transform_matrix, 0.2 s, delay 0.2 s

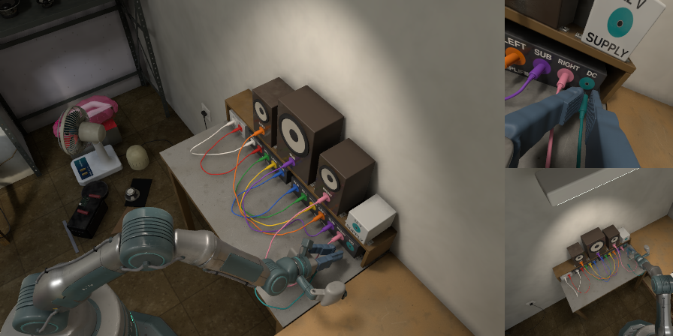R 828 -58 57, 91 18 -38, 25 -96 14, 10. Base. Camera 456 -517 1167, 16 60 -78, 95 -30 -3
matrix: 0.341 0.245 0.907 0.828 0.217 -0.960 0.178 -0.058 0.914 0.137 -0.381 0.057; gripper: 0.010
base: 0.000 0.000 0.000

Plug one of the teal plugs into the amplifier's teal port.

matrix: 0.342 0.245 0.907 0.828 0.217 -0.960 0.178 -0.058 0.914 0.136 -0.381 0.057; gripper: 0.000
